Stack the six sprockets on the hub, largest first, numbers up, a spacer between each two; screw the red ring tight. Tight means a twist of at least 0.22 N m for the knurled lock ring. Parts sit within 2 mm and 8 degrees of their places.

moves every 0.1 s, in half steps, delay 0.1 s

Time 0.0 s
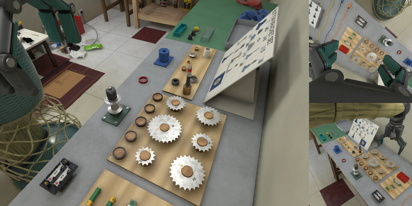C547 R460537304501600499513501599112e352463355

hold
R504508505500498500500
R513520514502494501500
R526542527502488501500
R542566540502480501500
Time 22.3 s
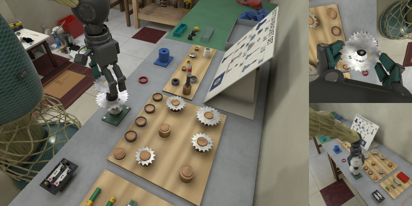C547 R461597363500600500435500576097e365467357

R499512502500498500500
R499508502
hold
hold
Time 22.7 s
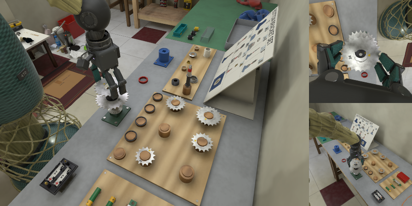C547 R460601364500600500434500575097e367468358

hold
hold
hold
R500502500
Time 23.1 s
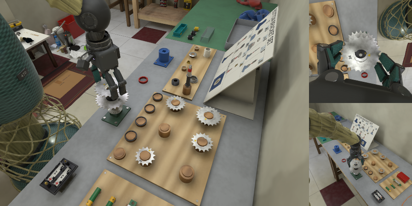C547 R460601364500600500434500575097e366468358

R500504500500502500500
R499514502
R499526502
R500538500
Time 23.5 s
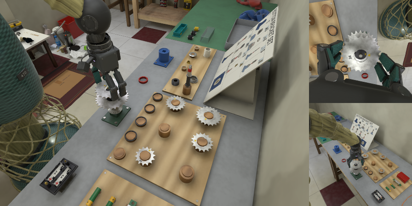C547 R460604364500600500435500576097e369469358

R500540500
R500532500
R499522502
R499512502
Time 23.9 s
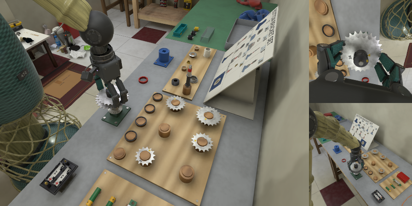C547 R460611364500600500435500576097e373471358

hold
hold
R500500500500500500514
R500500500500500500513
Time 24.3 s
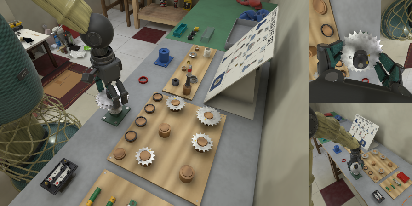C547 R460612364500600500435500576097e374471358

hold
hold
R500496500
R500482500
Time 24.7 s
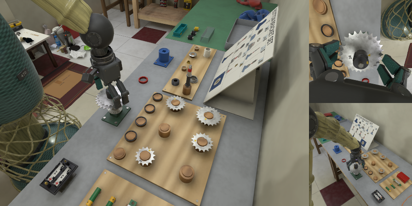C547 R460612364500600500435500576110e374471358

R500462500
R502430496
R509412487
R530434452
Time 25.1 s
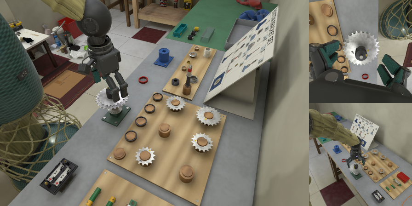C547 R461598363500600500435500576110e366468356

R553476417499502502460
R564518400501502503460e557524451
R560544403500502500460e566532451
R544572426498502499460e571536460
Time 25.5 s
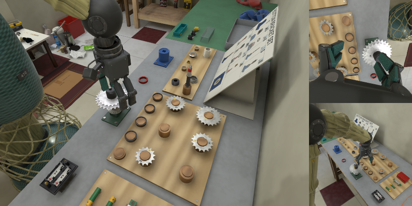C547 R472597346499600501435499576081e371470349

R531592449498502499500e573540473
R519592472498502499500
R507576488498502499500
R499550497
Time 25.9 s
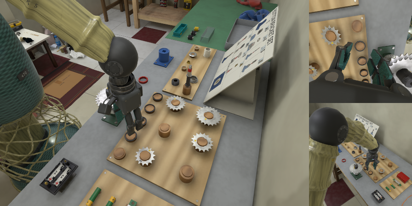C547 R478615336499600501436499577054e386478341

R498532499
R500520500
R500512500
hold
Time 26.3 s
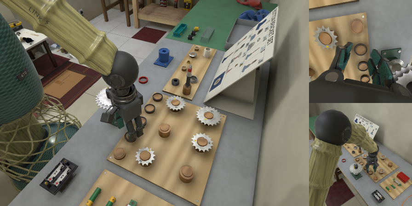C547 R478622336499600500437500577054e391481341

hold
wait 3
R500510500
R500520500
R500528500
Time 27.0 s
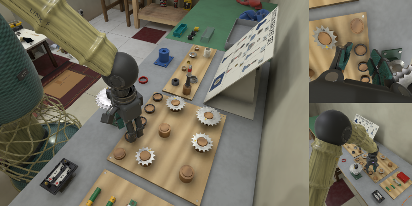C547 R477623336500600500437500577054e392482341

R500528500
R497520501
R499510502
R500504500
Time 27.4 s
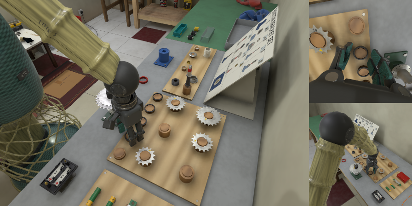C547 R477629336499600500437500577054e395484341

R500502500500500500474
hold
hold
hold
